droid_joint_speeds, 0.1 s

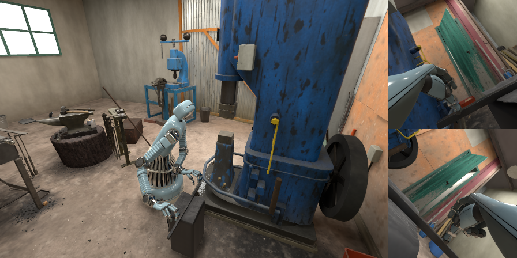R joints -20 22 44 81 11 36 28, 282 -674 459, 48 -50 -72, 70 -28 66, 48, tips 16 57 128, 26 121 127, 6 121 128, -9 63 72, -21 61 63. L joints 42 -2 -84 87 -81 -65 97, 398 -302 459, 50 -46 -73, -70 28 -65, 47, tips 16 -57 127, 25 -121 127, 6 -121 127, -11 -122 122, -27 -125 106. Torso joints 17. Camera 502 -1490 1481, -9 91 -40, 99 10 0

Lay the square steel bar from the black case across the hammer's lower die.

[0.00, 0.00, 0.00, 0.00, 0.00, 0.00, 0.00, 0.56, 0.000, 0.000, 0.000, 0.000, 0.000, 0.000, 0.000, 0.000, 0.000, 0.000, 0.000, 0.000, 0.000, 0.000, 0.000, 0.00, 0.00, 0.00, 0.00, 0.00, 0.00, 0.00, 0.56, 0.000, 0.000, 0.000, 0.000, 0.000, 0.000, 0.000, 0.000, 0.000, 0.000, 0.000, 0.000, 0.000, 0.000, 0.000, 0.000]
